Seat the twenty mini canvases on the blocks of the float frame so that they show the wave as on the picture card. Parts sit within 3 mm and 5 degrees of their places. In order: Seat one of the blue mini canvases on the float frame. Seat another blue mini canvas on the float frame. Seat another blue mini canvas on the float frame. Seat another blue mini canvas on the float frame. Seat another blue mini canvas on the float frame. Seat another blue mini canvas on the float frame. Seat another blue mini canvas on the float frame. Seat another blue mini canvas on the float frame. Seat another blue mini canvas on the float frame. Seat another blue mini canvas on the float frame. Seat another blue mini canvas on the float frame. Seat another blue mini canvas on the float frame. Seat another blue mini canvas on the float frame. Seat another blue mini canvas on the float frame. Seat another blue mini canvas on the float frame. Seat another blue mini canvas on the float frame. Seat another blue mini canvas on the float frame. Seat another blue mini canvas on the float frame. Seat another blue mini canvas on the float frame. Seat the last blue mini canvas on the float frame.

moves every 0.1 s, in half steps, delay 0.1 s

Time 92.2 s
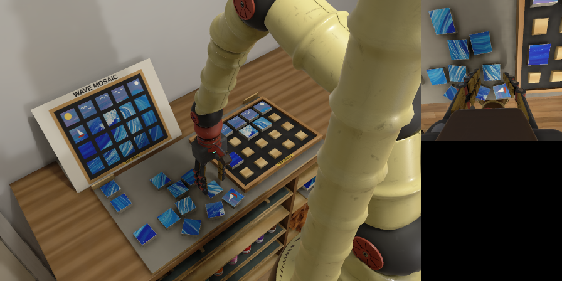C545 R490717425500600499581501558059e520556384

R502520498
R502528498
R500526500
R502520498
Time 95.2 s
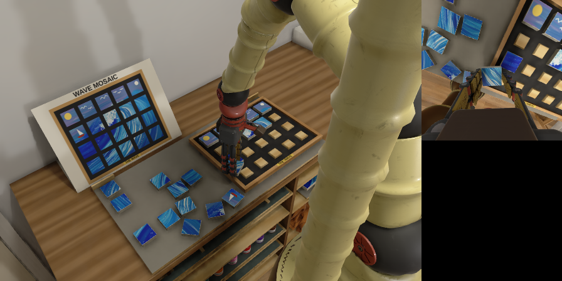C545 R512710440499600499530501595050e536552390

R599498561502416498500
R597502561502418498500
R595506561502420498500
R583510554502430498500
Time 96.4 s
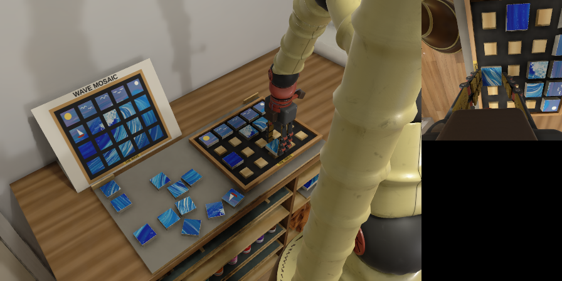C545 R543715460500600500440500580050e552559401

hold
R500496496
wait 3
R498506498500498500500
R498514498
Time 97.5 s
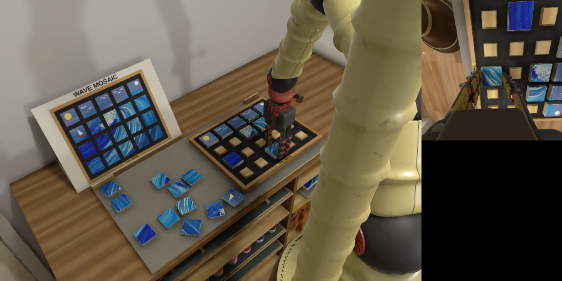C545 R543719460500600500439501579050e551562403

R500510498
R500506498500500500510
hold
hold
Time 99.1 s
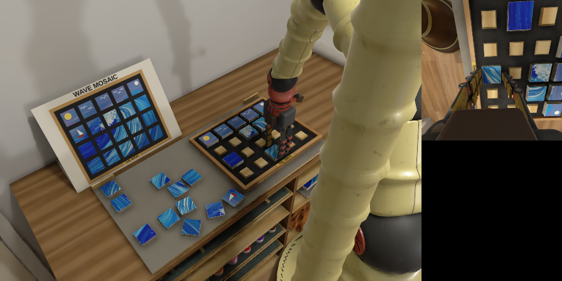C545 R543717460501600500439501579053e551561403

R473468467500496500500
R455474446500494500500
R437480424500492500500
R426486411500490500500
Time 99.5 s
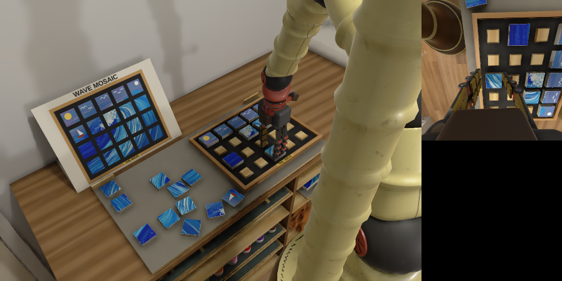C545 R534711450501600500436500577057e547553394

R421492402500488500500
R419498402498488502500
R421504404498490502500
R424512407498490502500
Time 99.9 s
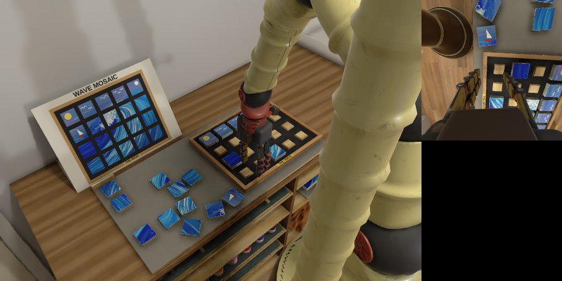C545 R518711431501600500430501571059e537549385

R433520417500492502500
R446526433498492502500
R466524457
R484518478
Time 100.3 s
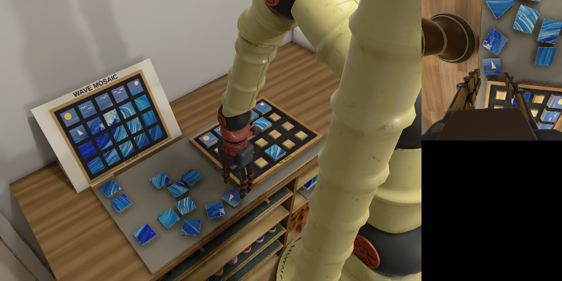C545 R507715418502600500427501568059e529550381

R497508492
hold
hold
hold
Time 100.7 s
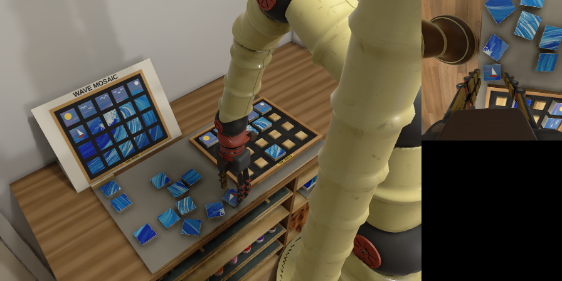C545 R506717417501600500426501568059e527551381

hold
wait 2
R504498500
hold
hold
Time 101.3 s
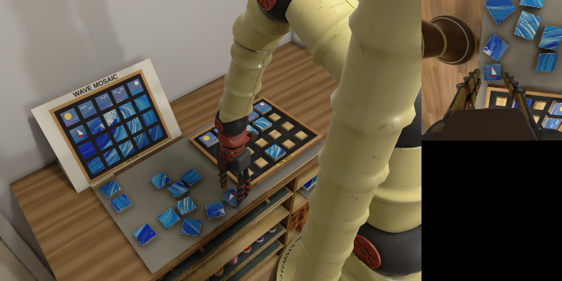C545 R506717417501600500427501568059e527551381

hold
R500508498
R500518498
R502526498
R502526500
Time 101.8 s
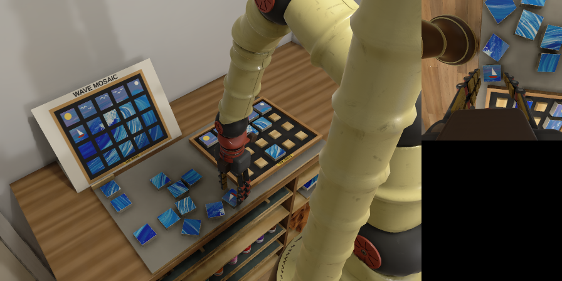C545 R506719416501600499426501568059e526553382

R502522498
R502514498
hold
hold
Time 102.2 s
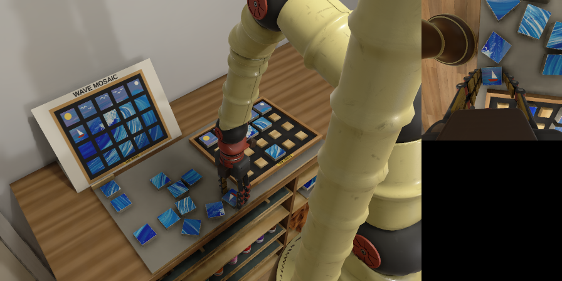C545 R506724417501600499426501568059e525557385

hold
R502498498500500500488
hold
hold
R502496500
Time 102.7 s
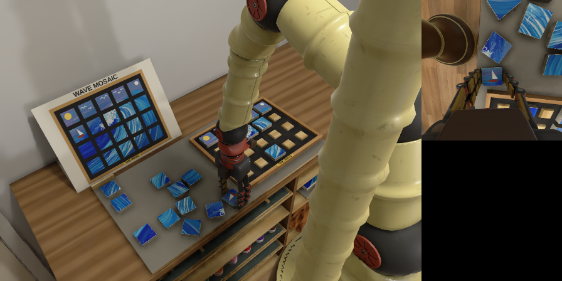C545 R506725416501600499426501568059e525557385

hold
hold
hold
R502496498502500500495
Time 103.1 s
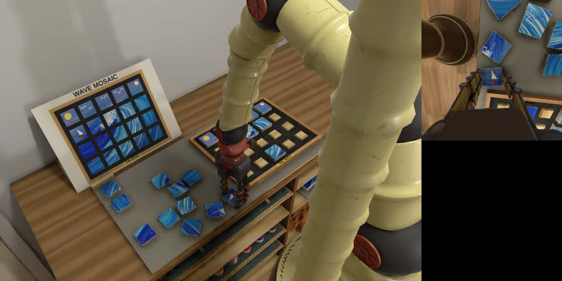C545 R506725417501600499426501568050e525557385

hold
hold
hold
R502480498
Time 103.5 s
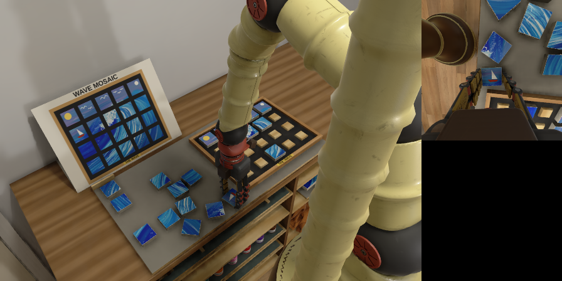C545 R506725416501600500426500568050e525557385

R502462500
R500450504500504500500
R499450512498512500500
R497456530498530500500
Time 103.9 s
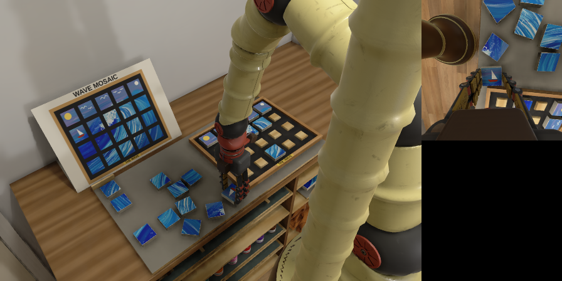C545 R505717417501600500429500570050e527551381

R494462548500550500500
R490472567500568500500
R489480579500580500500
R488488587500588502500
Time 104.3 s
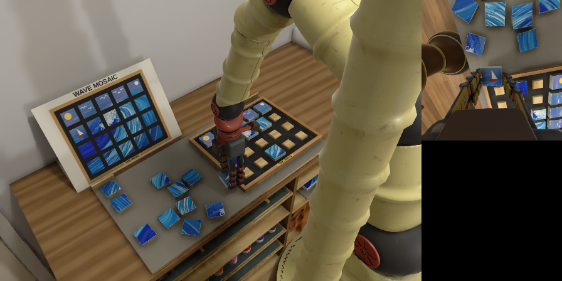C545 R503711430501600499466501594050e529551384

R488494585502590500500
R486496585502590500500
R486496585502588500500
R486498587502588500500
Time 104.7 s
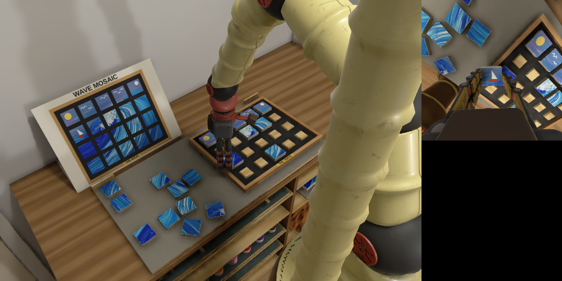C545 R500711446501600499520501598050e528555390

R488504583502586500500
R489512571502576500500
R491514557502560502500
R495512536502540502500
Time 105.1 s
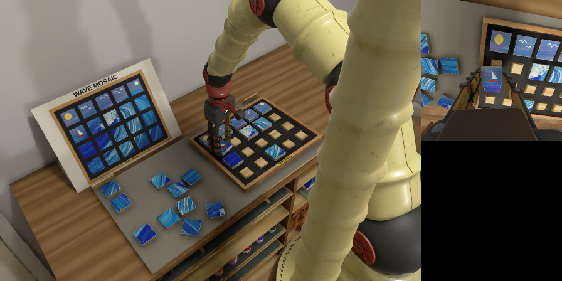C545 R498713462501600498570501572050e527563399

R498508518504520500500
R502502504502508500500
hold
hold
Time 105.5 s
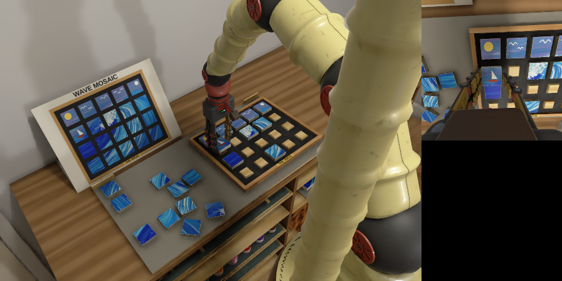C545 R497715466500600499579500561050e526566402

hold
R502506498
R502514498
R502520498500498500500
R502520500
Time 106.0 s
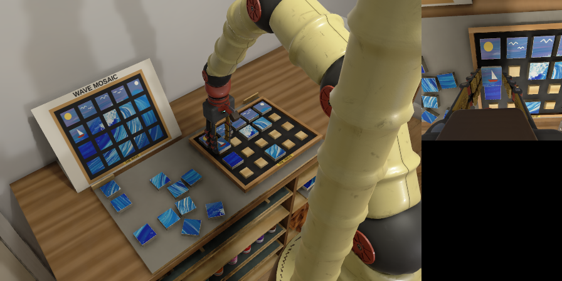C545 R497716466500600499579501561050e526568402

R502518498
R502514498
R502510498
R502506498500500500510
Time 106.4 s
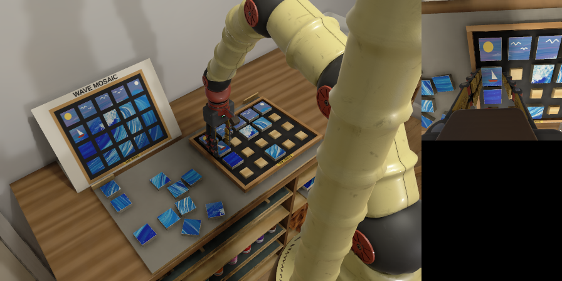C545 R497721466500600499579501562050e526570404

R502502498
Re495502512
hold
hold
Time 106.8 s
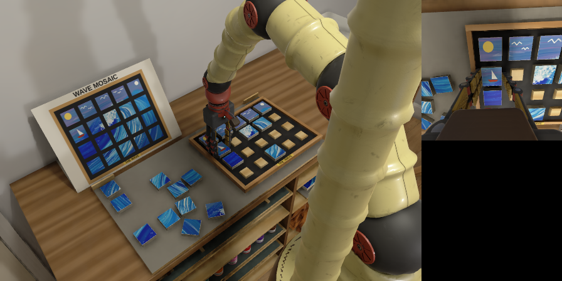C545 R497722466500600499579501562054e525571405

R502496498500500500493
hold
hold
hold
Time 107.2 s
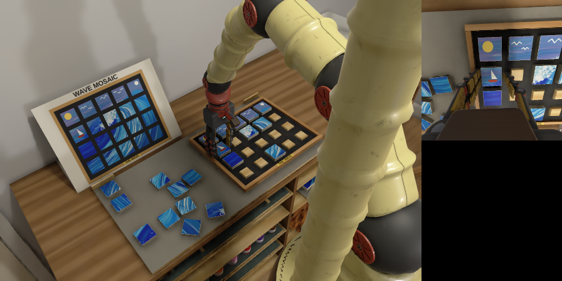C545 R497722466500600499579500562060e525571405

hold
hold
hold
R502478500
R502462498
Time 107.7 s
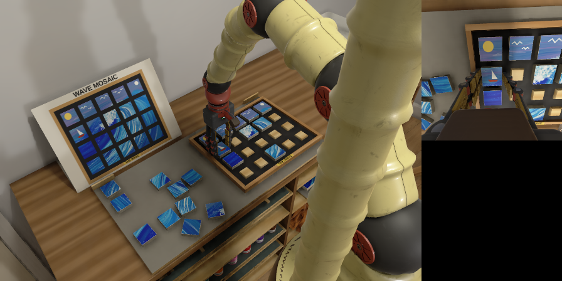C545 R497722466500600499579500562053e525571405

R496454496
R487462489500500500506
R464466477
R441470462500498500500
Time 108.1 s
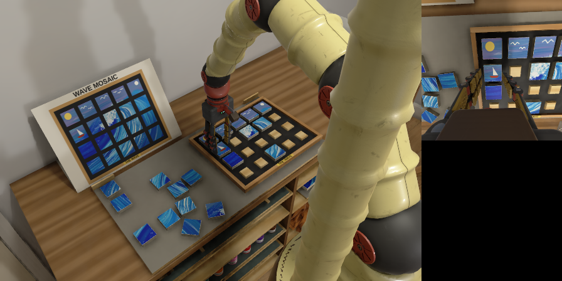C545 R495714464500600499579500562053e525565401

R417478446
R403484439
R396492434500498502500
R394496434500496502500
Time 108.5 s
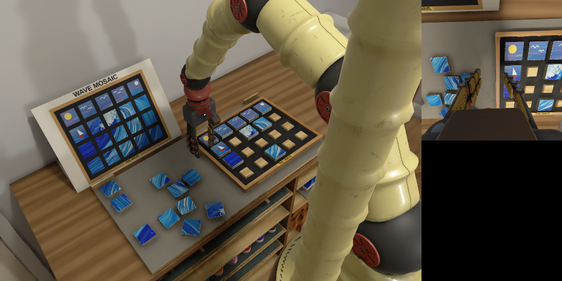C545 R480711456501600500578500562059e517563395

R396504434
R397510436500498502500
R411520444500498502500
R428524453
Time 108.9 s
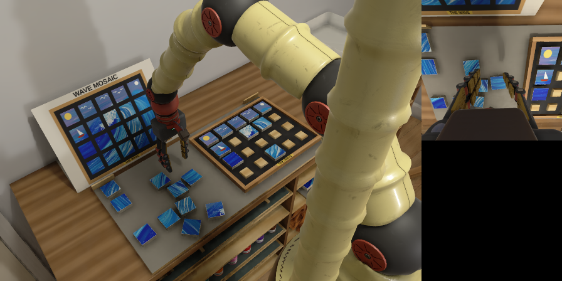C545 R458712443501600500577500564059e506565388

R457524470498498502500
R479516484
R496506496
hold
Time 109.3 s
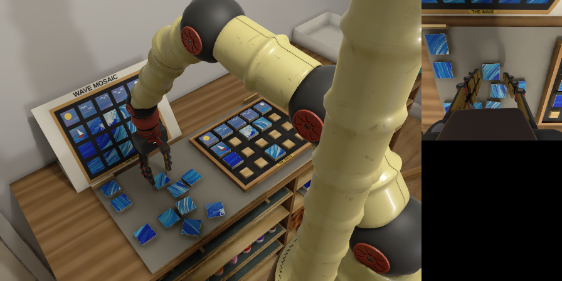C545 R447717436501600499576500565059e498570386

hold
hold
R502498498
R502504498
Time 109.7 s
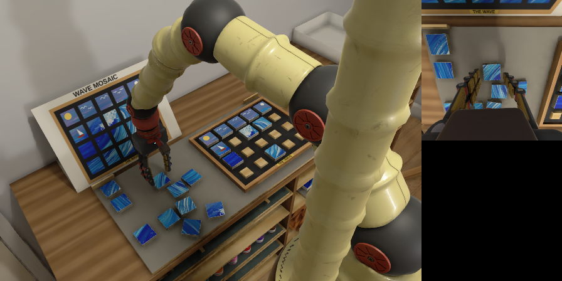C545 R447717436500600499576501565059e498570386

R502514498
R502522498
R502526498
R502524500
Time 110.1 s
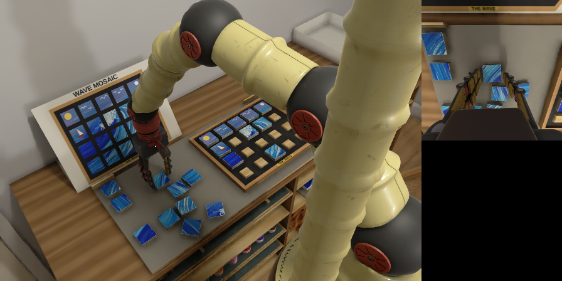C545 R447721436500600499576501565059e498572387

R502518500
R502510498
R502500498
hold
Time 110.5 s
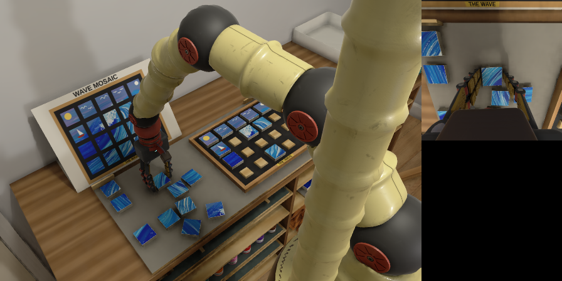C545 R447725436500600499576501565059e496575388

hold
R502496500500500500488
hold
hold
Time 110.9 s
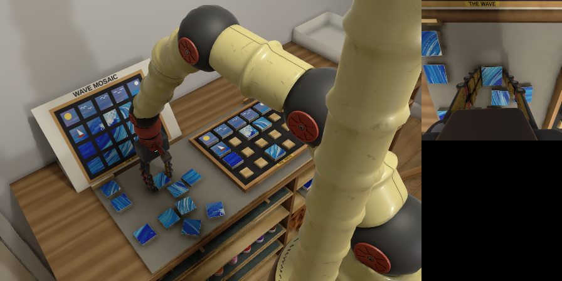C545 R447725436500600499576501565059e496575388

hold
hold
hold
hold
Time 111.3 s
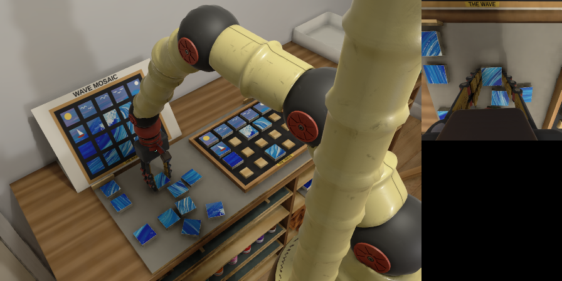C545 R447725436500600499576501565051e496575388

hold
R502496498502500500495
hold
hold
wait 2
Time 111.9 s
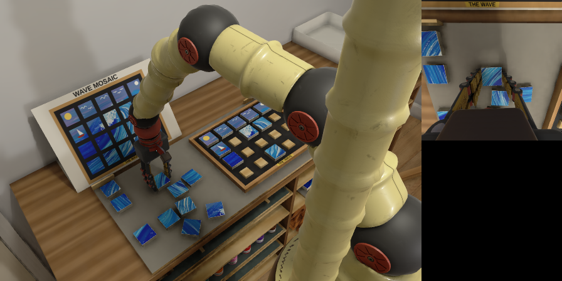C545 R447725436500600500576500565050e496575388

hold
R502478498
R504460500500502502500
R506448503500504502500
R516450501498512500500
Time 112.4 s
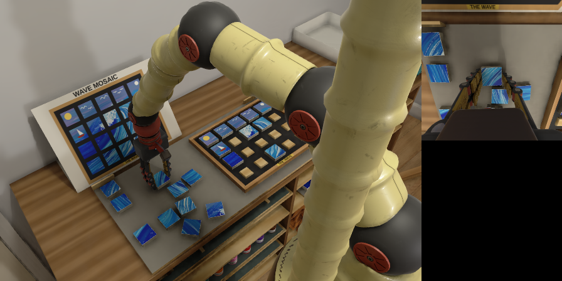C545 R447722436500600500576500565050e497573387

R529454511498528500500
R546458520500548500500
R566470528500566500500
R575478531500578500500
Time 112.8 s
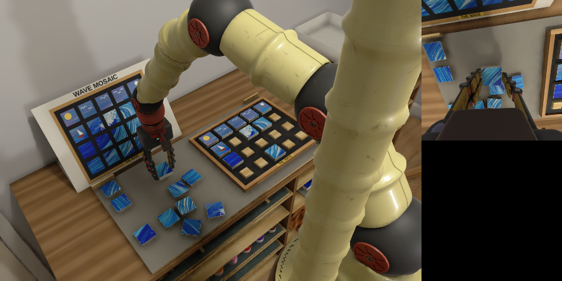C545 R454712439499600500590501544050e505564387

R581490532498584500500
R581494534500586498500
R583498534500586498500
R583496536500584500500
